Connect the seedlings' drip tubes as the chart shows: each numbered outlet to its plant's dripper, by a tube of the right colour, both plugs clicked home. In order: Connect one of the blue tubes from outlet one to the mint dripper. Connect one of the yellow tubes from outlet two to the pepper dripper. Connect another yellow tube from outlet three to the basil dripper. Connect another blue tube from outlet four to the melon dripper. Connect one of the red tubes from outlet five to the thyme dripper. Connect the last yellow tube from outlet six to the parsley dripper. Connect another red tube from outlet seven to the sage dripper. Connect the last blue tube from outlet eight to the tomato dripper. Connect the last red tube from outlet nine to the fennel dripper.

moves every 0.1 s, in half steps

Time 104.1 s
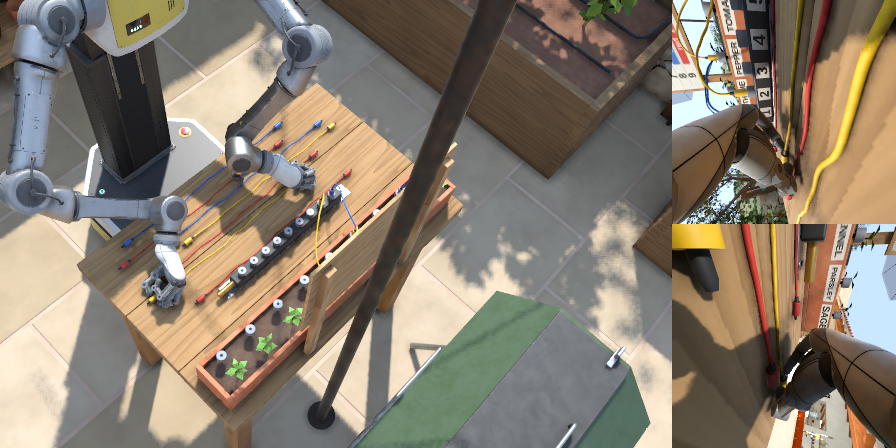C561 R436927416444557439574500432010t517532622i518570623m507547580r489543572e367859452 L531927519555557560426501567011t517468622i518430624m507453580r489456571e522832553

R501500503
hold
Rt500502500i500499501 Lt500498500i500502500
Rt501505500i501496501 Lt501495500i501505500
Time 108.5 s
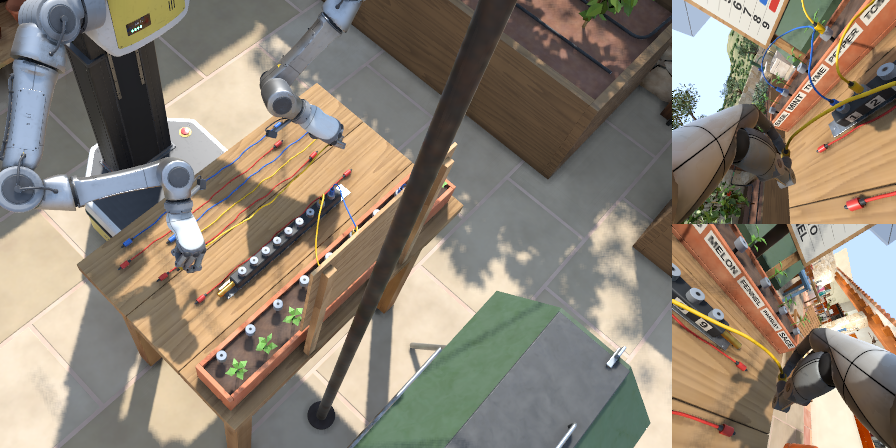C561 R456894428473591468560491421000t518540622i519564624m507548567r489547559e367850448 L546894526530591530412514546000t518460622i519437624m507451567r489453560e547804584

R540442524518510469500t501514494e513494495 L540444524467486511500t503479490
R544446524519510471500t501514494 L546444520468486512500t502482492i504518490r500500499
R553450523519508471500t501514494 L556448516468486512500t502486494i503514493
R565458522517508471500t501514494 L573452508466486513500t502486494
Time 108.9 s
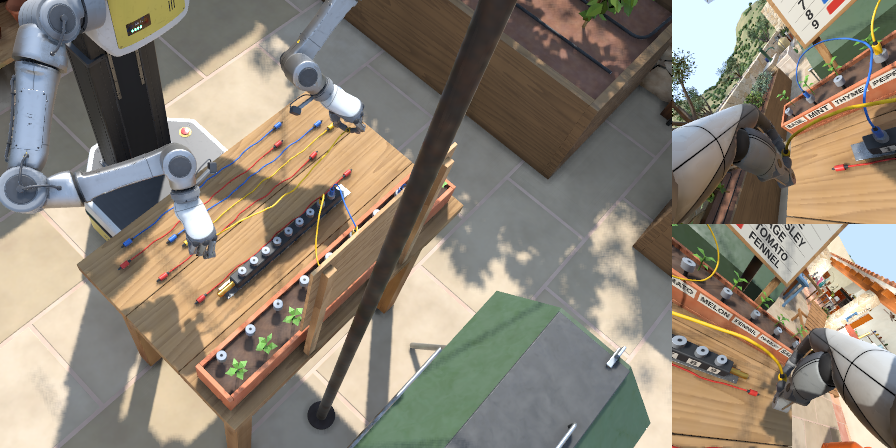C561 R468884434493598483553490416000t518540622i519564624m507548567r489547559e371850447 L557883529519598509407516532000t518460622i519437624m507451567r489453560e552796604

R575466522517510471500t501514494 L587458501466486513500t502483493i503517491
R582472523518510469500t502515494i503486494r500500501 L596458496467486511500t502480491i503520489e503488567
R586474523518510469500t502518492i503484492 L599458494465486511500t503477489i505522487r500500501e500490555
R586476523518508469500t502521490i503481490 L600460492464486512500t503475487i505524485
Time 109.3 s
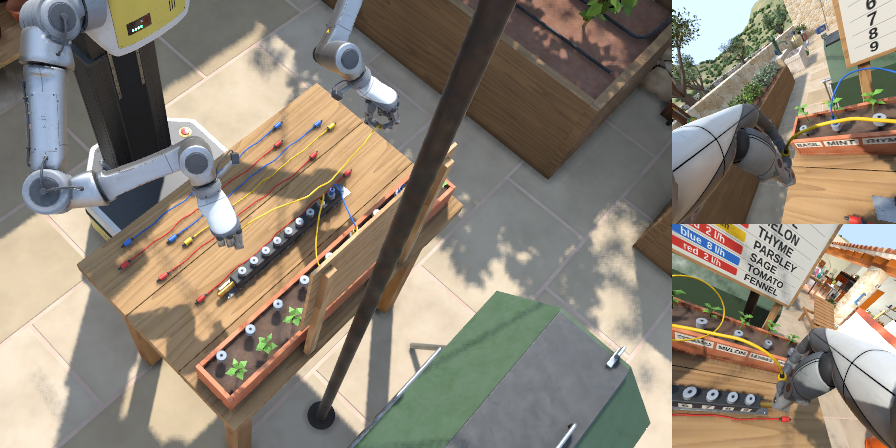C561 R488878439514599498544492410000t518540622i519564624m507548567r489547560e382854450 L578874527510598485403513518000t518460622i519437624m507451567r489453560e553793620

R583476524517508471500t503523489i504478488e561518516 L602462493464488512500t503472486i505526483
R583478524517510471500t503525487i504476486e559518520 L600462492467488511500t504471485i506527482
R583480526517510471500t503527485i502474483e559522524 L595464492467486510500t504471485
R577494534515508472500t504528485e554528531 L582476488470486509500t504471485
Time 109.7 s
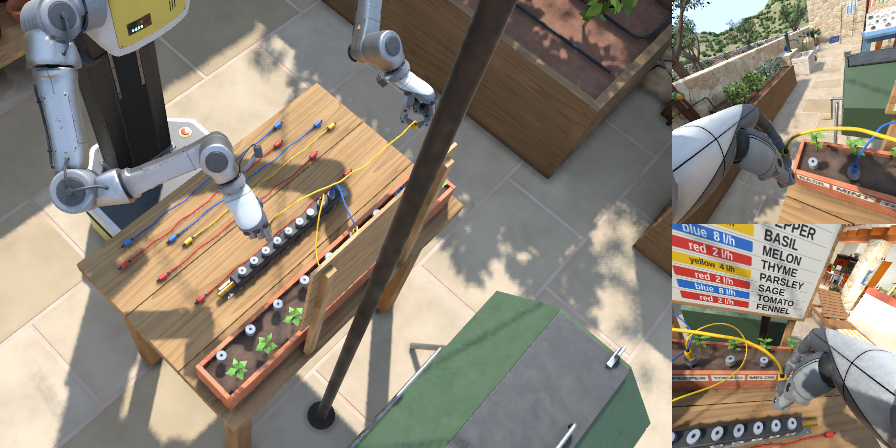C561 R507873445535593510536496407000t518541622i519563624m507548567r489547560e395859454 L599867524504593463400507506000t518459623i519437624m507451567r489453560e553794628

R567514545512506477500t504528485e547534536 L559494485474490508500t504471485
R557532560508504482500t504528485e540542544 L534516478480492506500t503471485
R547550571506504485500t504528485e535548550 L515532472486494502500t503471485
R542560578505504489500t504528485e531548553 L502544470488496501500t503471485
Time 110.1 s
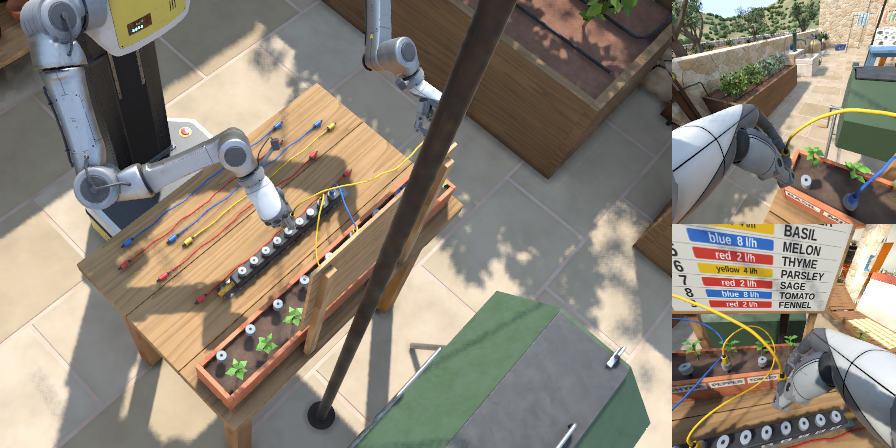C561 R520882459546588515532499405000t518541622i519564624m507548567r489547560e404867463 L607871518502587451400502500000t518459623i519437624m507451567r489453560e554799626

R541564580504502491500t504528485e532546556 L500546470488496501500t503471485
R539564579504502491500t503523488i504478487r500500499e530542557 L500546470490496502500t503471485
R540562577507502490500t502518492i503483492m500501499r500500498e529538559 L500546471490496502500t503474486i505525484
R534558566504502491500t502513494i502488494r500500499e524534554 L498544475490496502500t503471485i506528482
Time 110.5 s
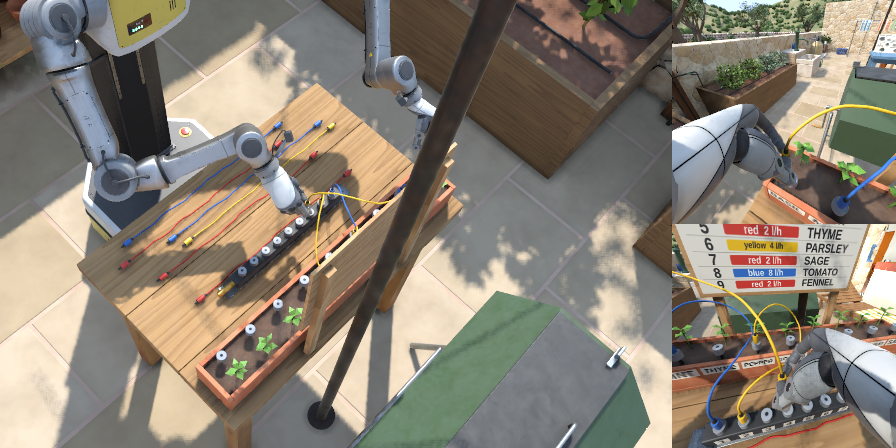C561 R530896476552584517531501405000t518540622i519564624m507549567r489547559e411876476 L608881512501583444400500497000t518459623i519437624m507451567r489453560e554809620

R524558550503502493500t502516493i502485493e515528544 L497544481493496501500t504471485
R512554532t503519491i503482491m500500501r500500501e508520532 L499546488t503473486i505526483
R502548514t503522490i504480489e500514520 L498544495t502478490i504521488m500500499r500499499
R498538504t503521490i504481490 L496536498t502484493i503516492r500499498
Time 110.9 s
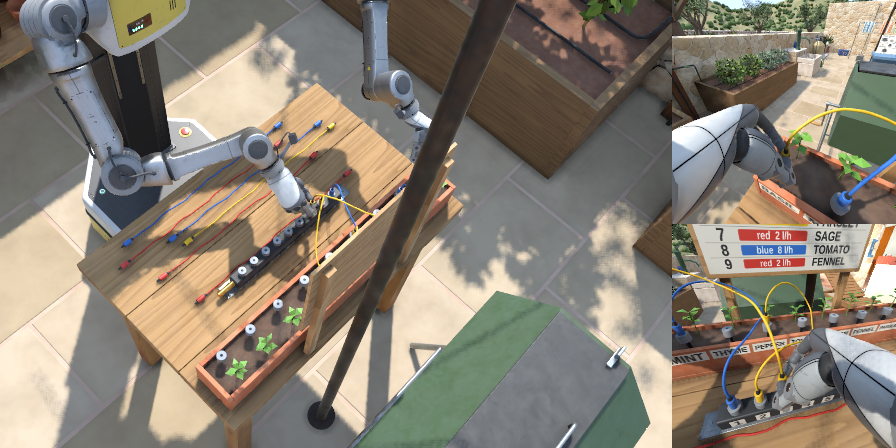C561 R533907482553583518530501405000t518541622i519564624m507549567r489547560e412881483 L608891510502582443400499496000t518460623i519437624m507451567r489453560e553818616

R496524498t502516493i503486493m500500499 L496524500t501486494i502514493r500500499
R496512500t502514494i502488495 L497512501t501486494i502514493
R497504501t502514494m500499500 Lt501486494m500500501
Rt502514494 Lt502485494r500500501
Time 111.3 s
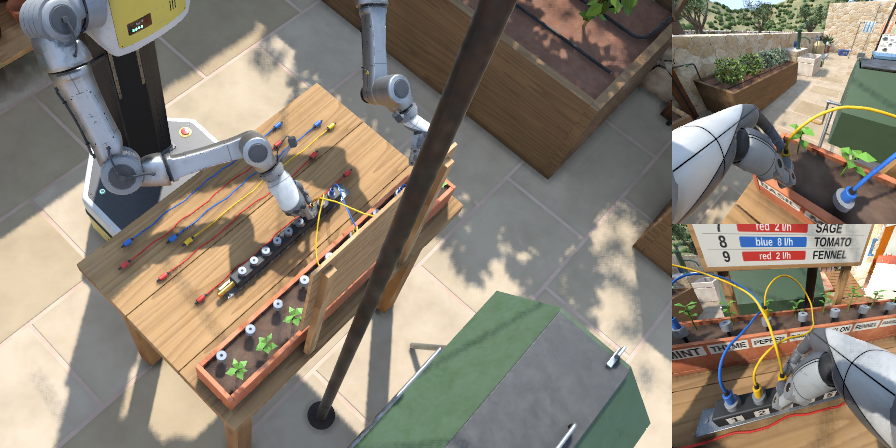C561 R533910482554583518530501405000t518540622i518564624m507549567r489547560e411883484 L608894510502582443400499496000t518460623i519437624m507451567r489453559e553821616

Lt502485494
R496498498 Lt501485494
Lt501485494
Lt501485494
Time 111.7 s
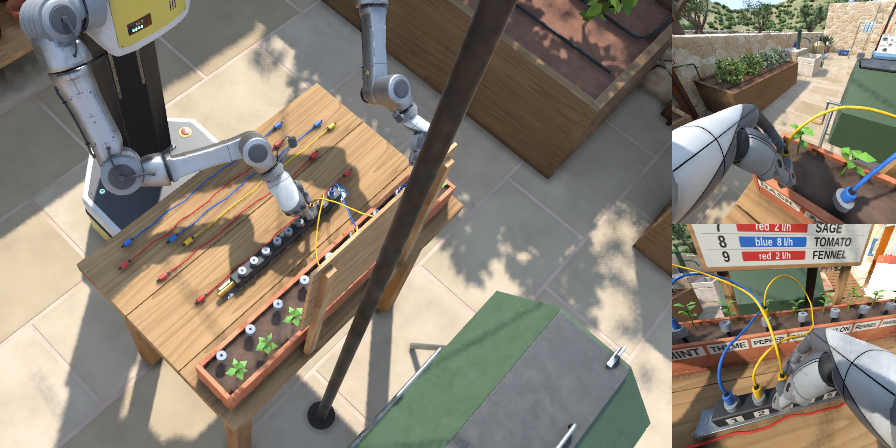C561 R533910482554582518530501405000t518540622i518564624m507548567r489547560e411883484 L608894510502582443400499496000t518460623i519437624m507451567r489453560e553821616

R495498498 L495496498t501485494
L493496497t501485494
R495498498 Lt501485494
Lt501485494
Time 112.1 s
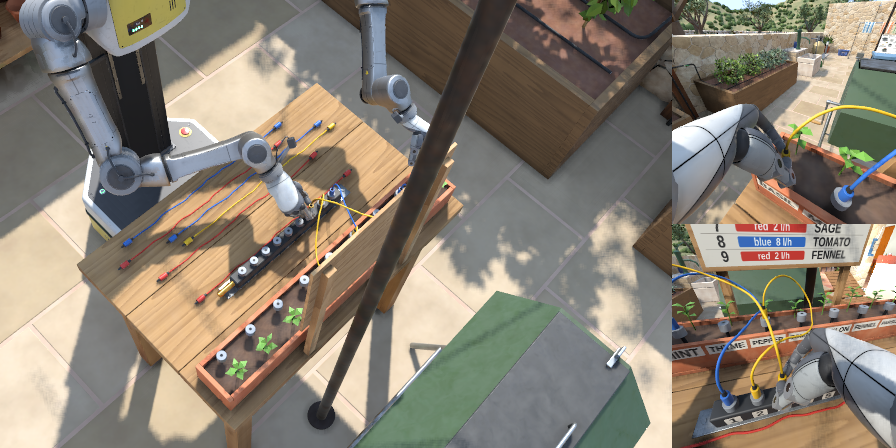C561 R533910481554582518530501405000t518540622i518564624m507548567r489547560e411883484 L607894509502582443400499496000t518460623i519437624m507451567r489453560e553821616

Lt501485494
L497498501t501485494
R499500502 L497502501499500502500t501485494
R499502502 L498508499t501485494
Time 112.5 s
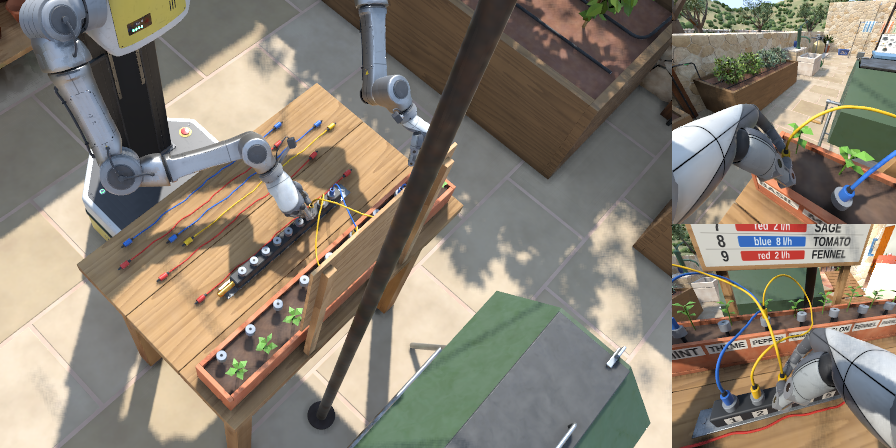C561 R533910482554582518530501405000t518540622i518564624m507548567r489547560e411883484 L608894509501582442400498496000t518460623i519437624m507451567r489453560e553821616

R499506502499502497500 L498510499497500501500t501485494
R498508499 L498508499t501485494
R497506501 L497506501t501485494
R497508501 L497506501t501485494
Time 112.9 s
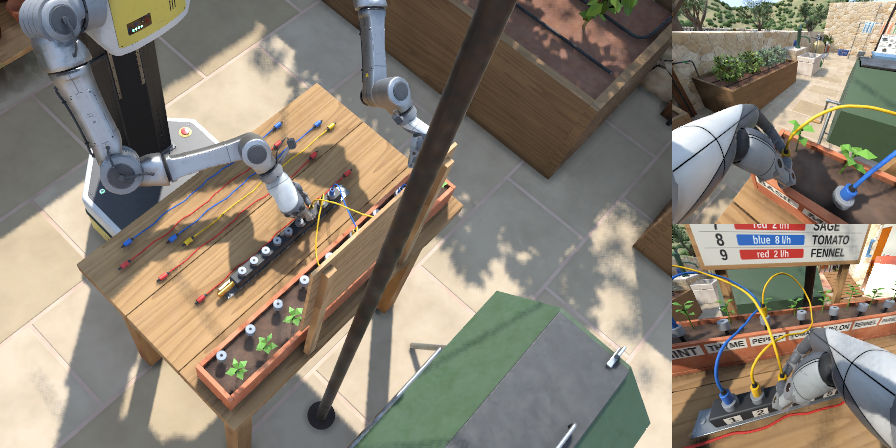C561 R533912482555582517529500404000t518541622i518564624m507548567r489547560e411884485 L608896509501581442400498496000t518460623i519437624m507451567r489453560e552823615

R498508499t502516492i503485492 L497506501t501485494
Rt503519491i504482490 Lt501483492i503517491
Rt503522490i504480489 Lt502480491i504519490
Rt503525488i504478487 Lt502477489i505522487
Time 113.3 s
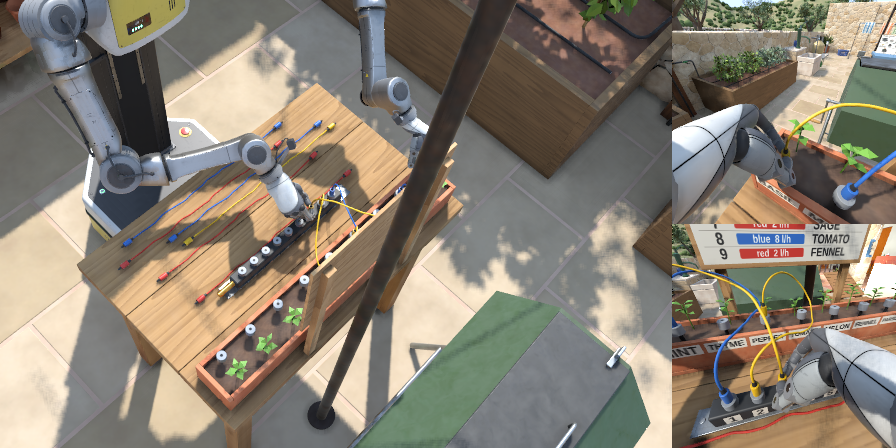C561 R533912482555582517530500404000t518540622i519563624m507548567r489547560e411884485 L608897509501581441400498496000t518460622i519437624m507451567r489453560e552824615

Rt504528486i506475485 Lt502474487i505525485
R498504499502500501500t504528485i505474484 L496504498503500499500t503471485i506527482
R501508498504500502500t504528485 L496506498507500499500t503471485
R500510500504500502500t504528485 L498510499507500499500t503471485
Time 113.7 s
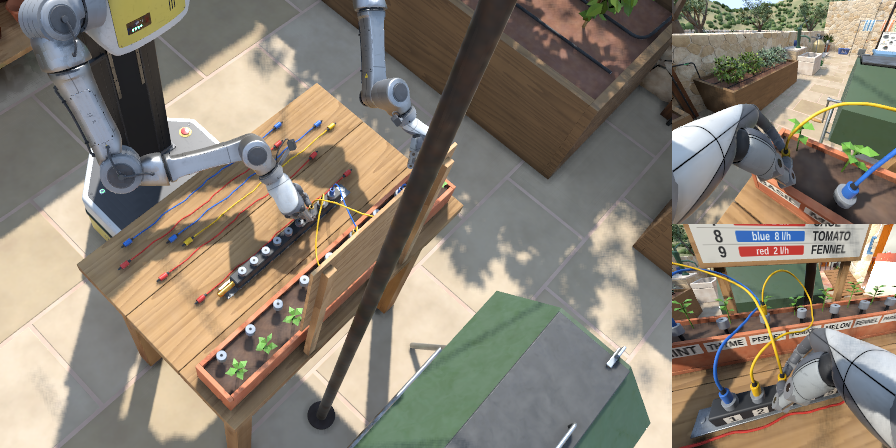C561 R533912482554582518530501404000t518540622i519563623m507548567r489547560e411884485 L608897509502583444400499496000t518460622i519437624m507451567r489453560e552823614

R500512500t504528485 L498512499t503471485
R500516500t504528485 L498514499t503471485
R500518500t504528486 L498518499t503471485
R500518500t504528486 L497520497t503471485
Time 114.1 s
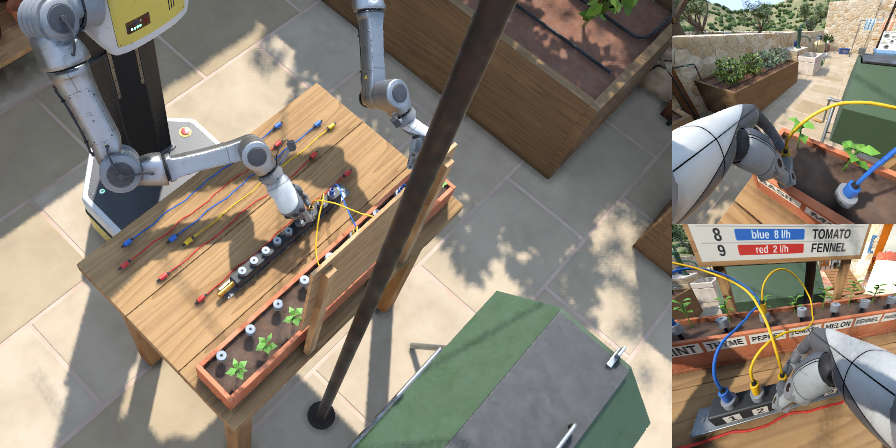C561 R533913482555582518530501404000t518540621i519563623m507548567r489547560e411884486 L608898509502583444400500496000t518460622i519437623m507451567r489453560e552824613

R502520501t504528486 L497520497t503471485
R502518501t504528486 Lt503471485
Rt503528487i506474483 L496514498t503471485
Rt503528487 Lt503471486
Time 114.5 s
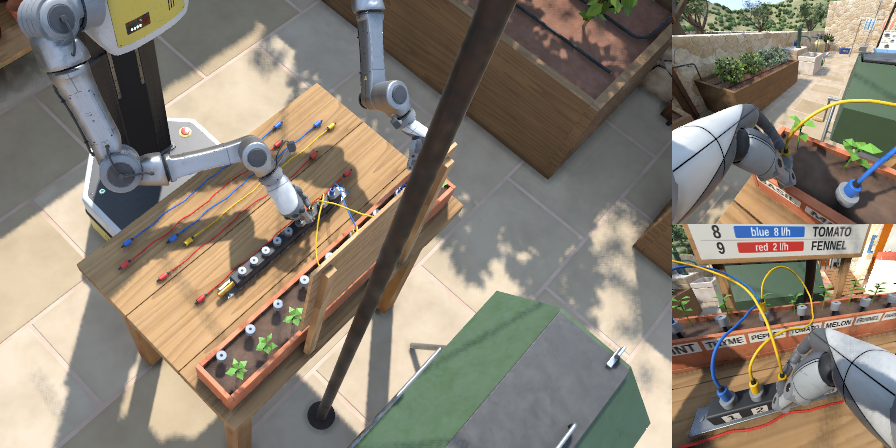C561 R533914481555582518530502404000t518540621i519563623m507548567r489547560e411884486 L608899509502583444400500496000t518460622i519437623m507451567r489453560e552825613

Rt503528487 Lt503471486
Rt503528487 Lt503471486
Rt503528487 Lt503471485
Rt503528487 Lt503471485
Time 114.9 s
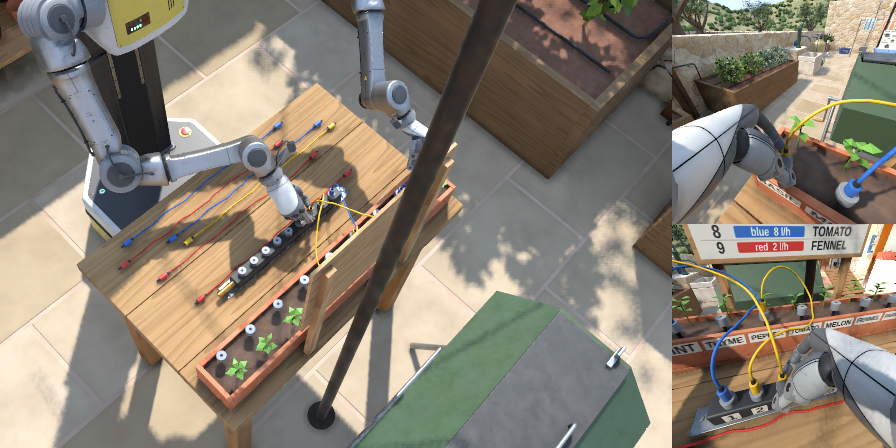C561 R533914481555582518530502404000t518540621i519563623m507548567r489547560e411884486 L608899509502583444400500496000t518460622i519437623m507451567r489453560e552825613

R500508500t503528487 L496508498t503471485e500498491
R499500502t503528487 L497500501t503471486
R497494501t504528486e504494491 L497494501t503471486
R497492501t504528486e505494489 L497490501t503471485
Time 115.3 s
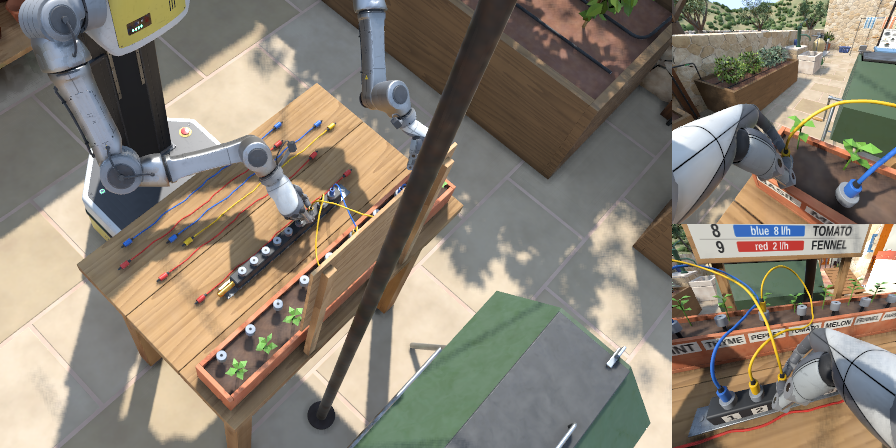C561 R533914481554582518529502404000t518540622i519563623m507548567r489547560e411883485 L608899509501583445400499496000t518460622i519437623m507451567r489453560e552823613

R499494502500498500500t504528486e505496498 L496494500t503471485
R499502502t504528485e505498502 L496502500t503471485
R499506502t504528485 L496504500t503471485i506527483
Rt504528486 Lt503471485
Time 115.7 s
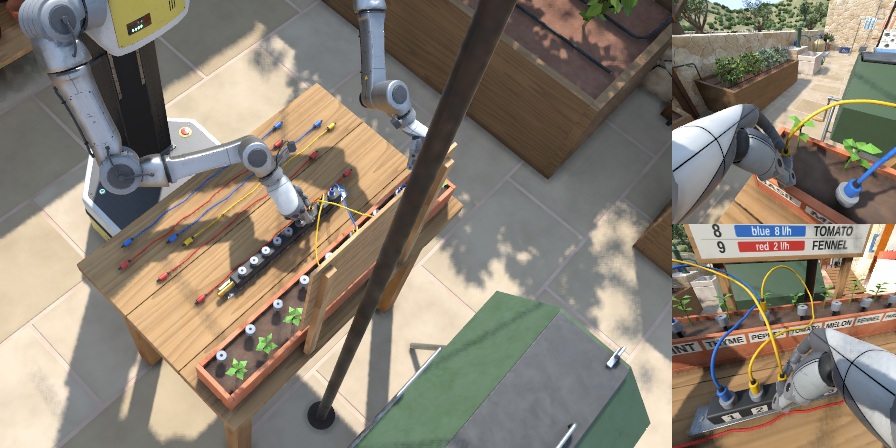C561 R533914481554582519530502405000t518540622i519563623m507548567r489547560e411883485 L608899509502583444400499496000t518460622i519437623m507451567r489453560e552823613

Rt504528486i506474484 Lt503471485
Rt504528486 Lt503471485
Rt503527487i505475485 Lt503472486i506526484
Rt501514495i502487494 Lt501486495i503514494
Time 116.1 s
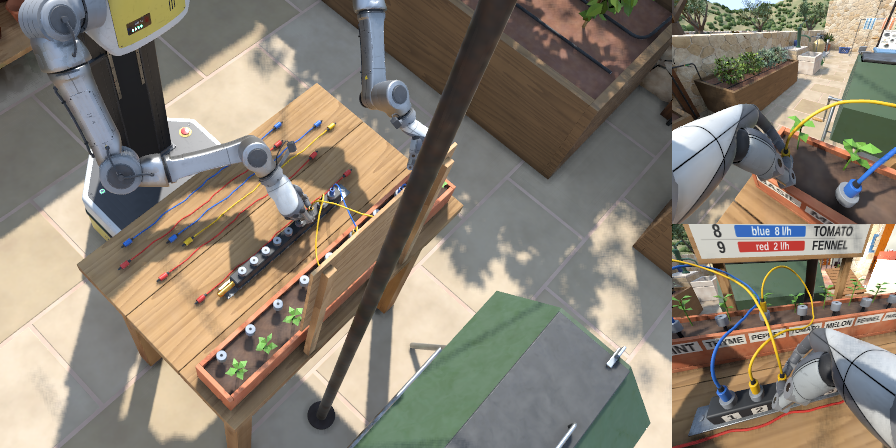C561 R533914481554582519530502405000t518540622i519563623m507548567r489547560e411883485 L608899509502583444400499496000t518460622i519437624m507451567r489453560e552824613

Rt500499500i500499500 Lt500501500i500501500
Ri500501500 Li500499500
Rt500499500 Lt500501500
Ri500501500 L496504498
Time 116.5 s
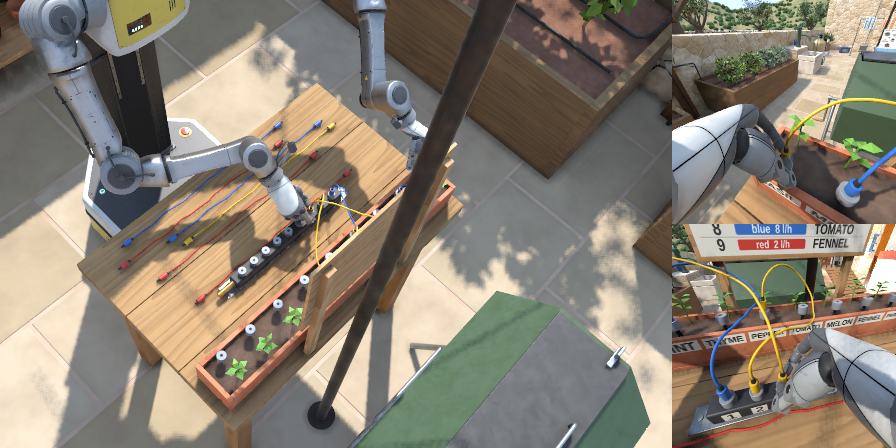C561 R533915481554582519530502405002t518538622i519565623m507548567r489547560e411883485 L608899509502583444400499496003t518462622i519435624m507451567r489453560e552824613

Rt500499500i500501500 Lt500501500i500499500
Rt499494500i499505500m500500501r500499501 Lt499506500i499495500m500500501r500501501
Rt498490500i499508500m500499506r500498505 Lt498510499i498491499m500501506r500502505
Rt499493500r500497507 L497498501t499508500m500502508r500503507
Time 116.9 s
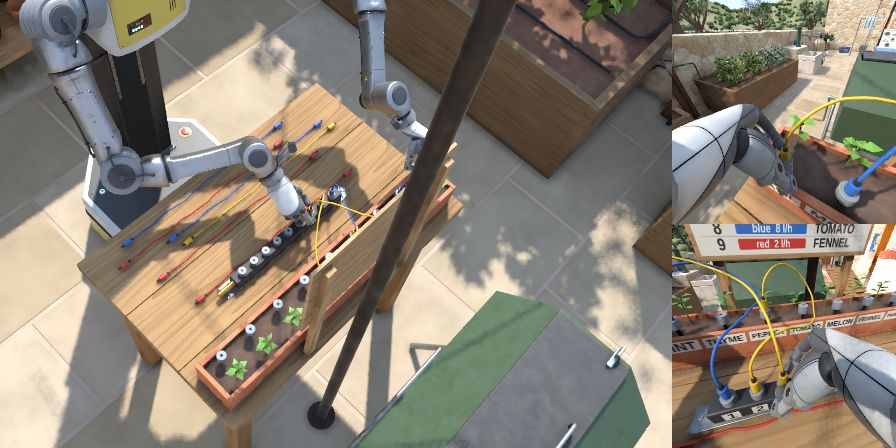C561 R533915482554582519530502405012t516531622i518572624m507547571r489545563e411884485 L608900509502583444400499496013t516469622i518428623m507452571r489455563e552824613

Ri500502500m499500506r500497507 Lt500503500i500498500m499502508r500503507
Rm499500507r500499506 Lm499500506r500501506
Rr500500504 Lm500500504
Rm500500504 Lm500500503
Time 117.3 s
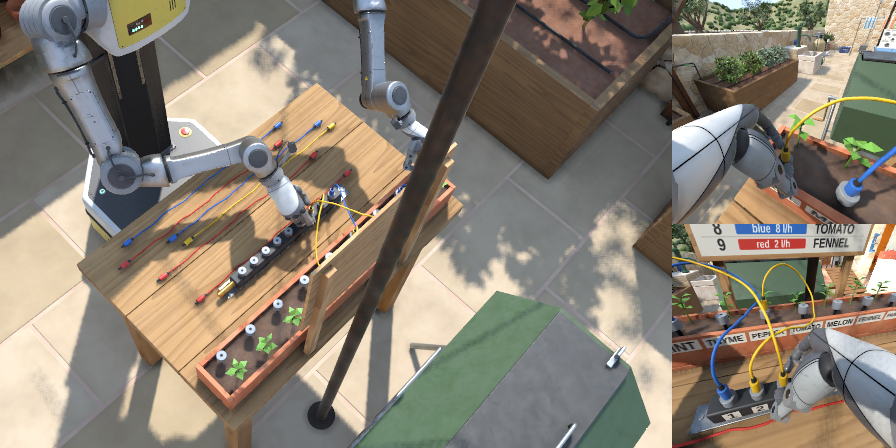C561 R533915482554582519530502405014t516530622i518572624m506547578r489543570e411884485 L608900509502583444400499496014t516470622i518428624m507453579r489456570e552824613

Rm500500502r500500501 Lr500500501
hold
R496496498 L497496501
hold
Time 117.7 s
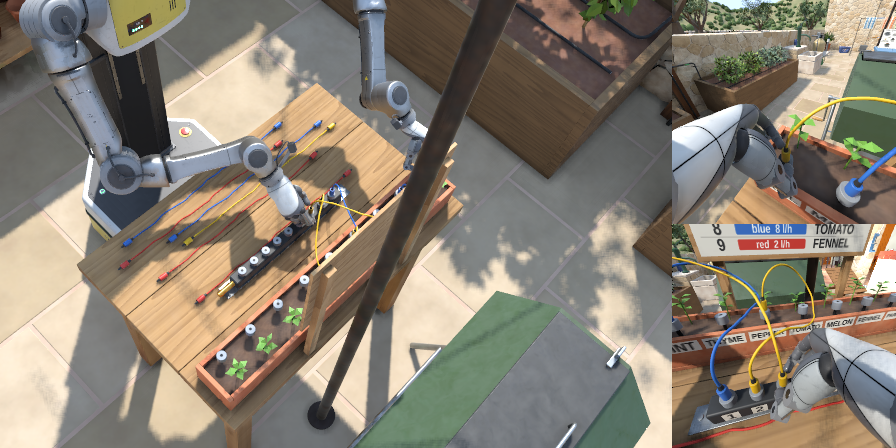C561 R533915481554582519530502405014t516529622i518572624m506547580r489543571e411884485 L608899509502583444400499496014t516470622i518428624m507453580r489457571e552824613

R497496501
hold
L496496500
hold
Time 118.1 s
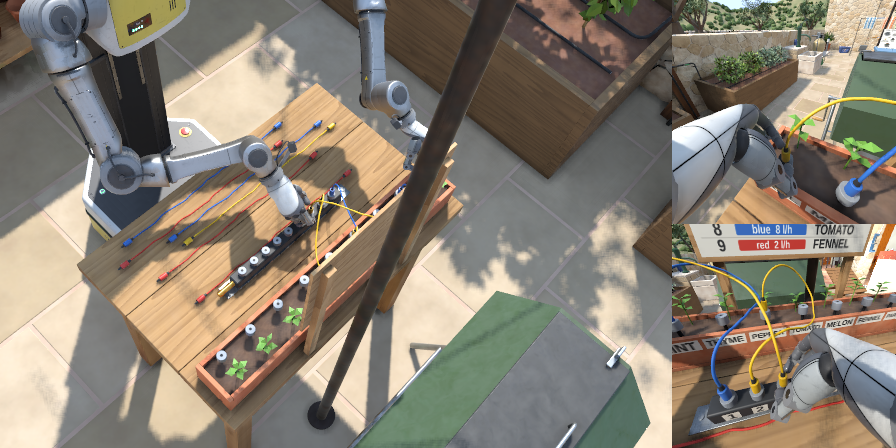C561 R533914482554582519530502405014t516529622i518572624m506547580r489543571e411883485 L608899509502583444400499496014t516470622i518428624m507453580r489457571e552824614

L497496501
R496496498 L497494501
R495494498 L497494503
R490486498 L497486507
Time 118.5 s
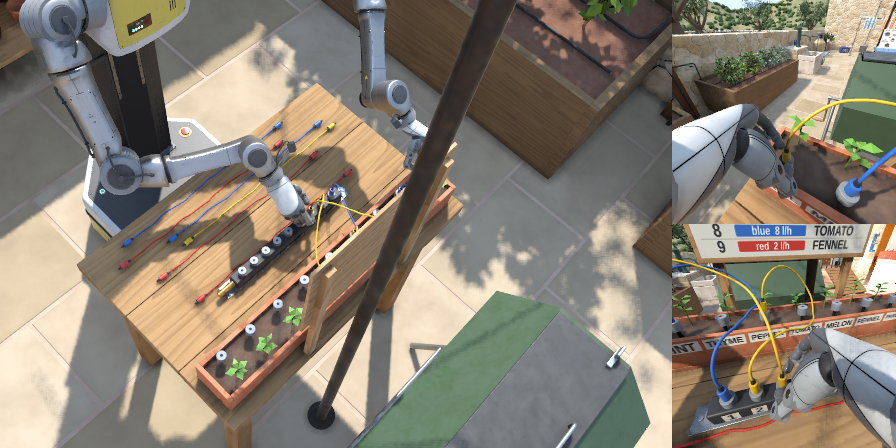C561 R533914481554582519530502405014t516529622i518572624m506547580r489543571e410883485 L608899509502583445400499496014t516470622i518428624m507453580r489457571e552823614

R482474496 L497474516
R469456491 L496454529
R456438485e476488470 L495434541e506450540
R446424483e473484462 L494420552e506436551
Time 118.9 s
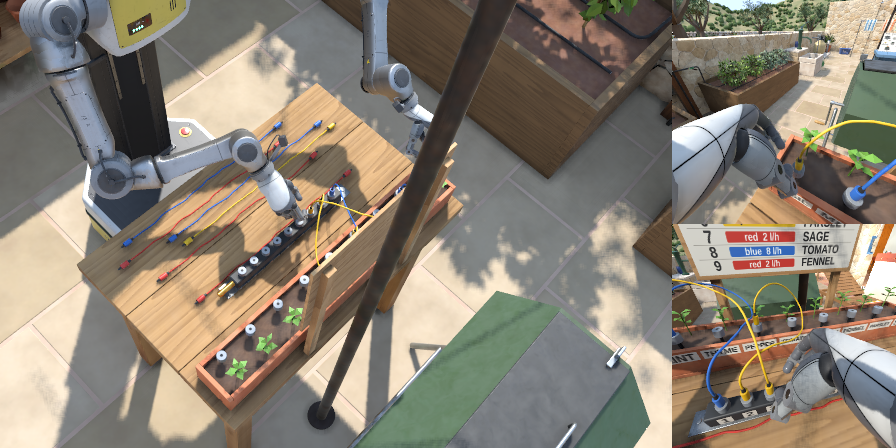C561 R526903479554582519530502405014t516529622i518572624m506547580r489543571e406882481 L608888517502583444400500495013t516470622i518428624m507453580r489457571e553816621

R442416483e473482462 L492414558e501432557
R437420485498498505500e473478462 L481418557505504498500
R431432489493496510500e473476462 L462432555511508494500
R424450495486492516500e471476461 L438450551518510493500
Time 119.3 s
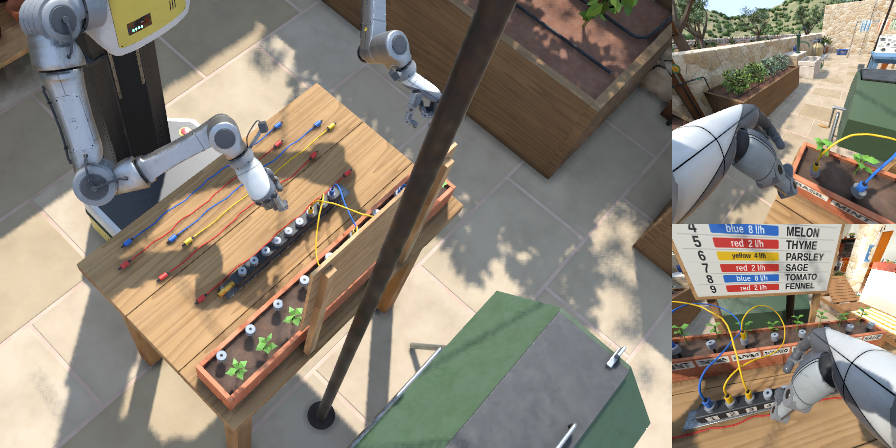C561 R512887476550585516532500405014t516529622i518572624m506547580r489543571e399879472 L602872529503586449400503499013t516470622i518428624m507453580r489457571e553802635

R419466501484488521500e471474463 L416464546525514489500
R417474505481488524500e472472466 L404474545528516486500
R416476507480488526500e473472466 L401478546530518487500
R414478508480486526500e474472469 L399480545530518487500
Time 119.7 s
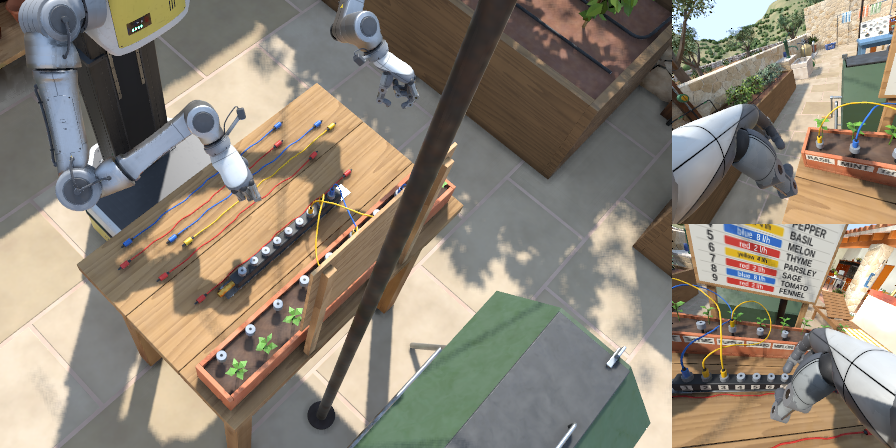C561 R493882476534594507541492409014t516529622i518572624m506547580r489543571e392873465 L582867540508594466401512512013t516470622i518428624m507453580r489457571e550793644

R414478508479486528500e475470467 L399480545531518485500
R418484503479488528500e476470470 L403488540532516486500
R422494498480488526500e472472474 L409500532532516488500
R425508491479486528500e465474476 L418518523532518488500
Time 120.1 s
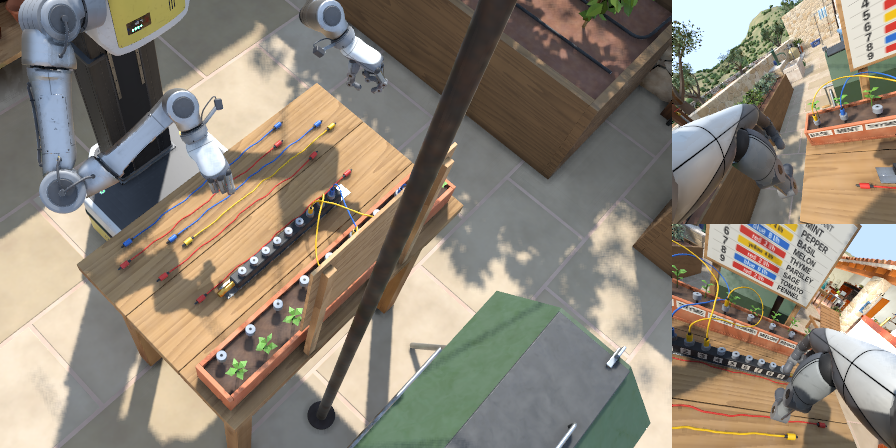C561 R475880476516599493551486415014t516529622i518572624m506547580r489543571e385868459 L562865549516598486406519527013t516470622i518428624m507453580r489457571e549789645

R430522484479486528500e461474479 L428534514532518486500
R434530482479488528500e459476480 L433544508531518483500
R435532480479488528500 L434550506531518483500
R435534480479486528500 L434550506532516486500
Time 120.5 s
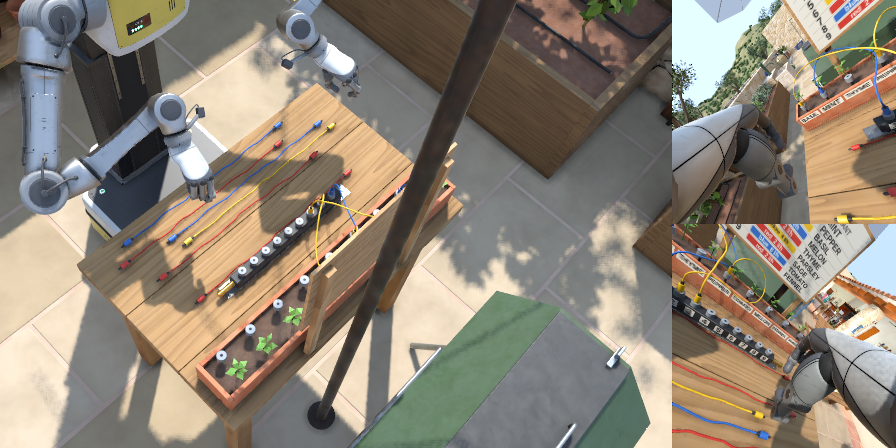C561 R460886471497597477563484424014t516529622i518572624m506547580r489543571e375863455 L549875551527596505413522544013t516470622i518428624m507453580r489457571e552794633

R435534480479486528500 L434550506532516486500
R435534480480488526500 L434550506531518485500
R435534480480488526500e457474489 L434550506531518485500e500548402
R436534481480488526500e460474491 L436550507531516485500e493550398
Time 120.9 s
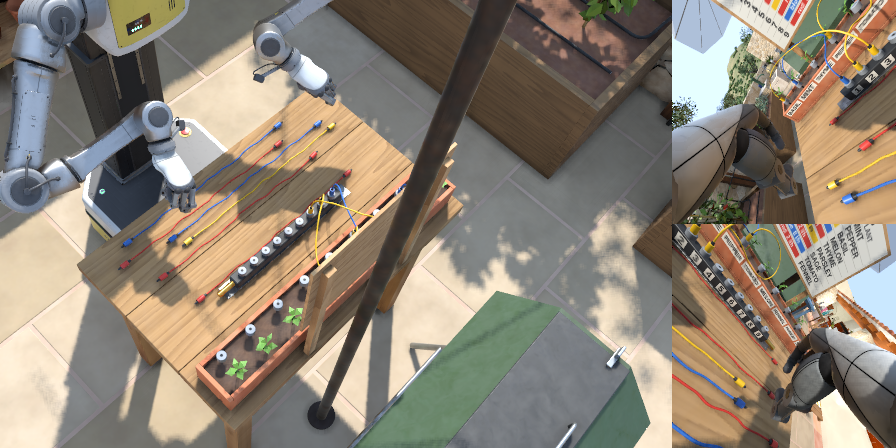C561 R445894466482590461573486433014t516529622i518572624m506547580r489543571e365858452 L535886553539589522422519560013t516470622i518428624m507453580r489457571e554804614

R436534481478486525500e461478494 L438552507531516483500e485558399
R434534482478486525500e460480496 L437552509531516485500e477558398
R434534482480488526500 L433552508531516485500e463522366
R435534480480488526500 L433552508531518485500e437492330
